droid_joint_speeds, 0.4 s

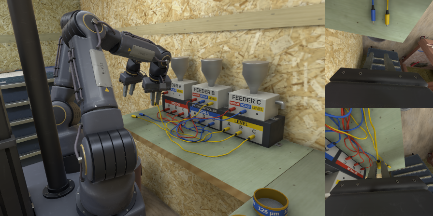R joints 100 -55 114 90 56 63 -70, 431 135 904, 12 41 -90, -95 31 1, 11. L joints -31 24 -48 94 -30 65 97, 441 396 897, -6 42 -90, -99 -13 0, 30. Torso joints 368. Base. Camera -126 -678 1180, 56 77 -30, 80 -60 -5

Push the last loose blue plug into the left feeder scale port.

[-0.05, 0.22, -0.44, 0.37, -0.14, -0.11, 0.20, 1.00, -0.09, 0.06, 0.06, -0.08, 0.04, 0.11, 0.04, 0.72, 0.000, 0.000, 0.000, 0.000]
